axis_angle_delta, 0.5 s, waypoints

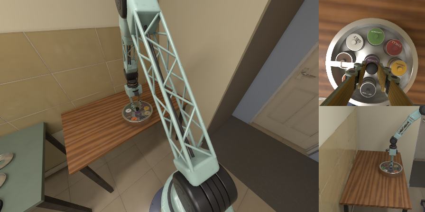R 762 -144 101, 0 0 -100, -6 -100 0, 35. Base. Camera 46 157 769, 59 -47 -65, -62 -78 0

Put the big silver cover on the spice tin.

position: 0.0 0.0 0.7; gripper: 9.5
base: 0.0 0.0 0.0
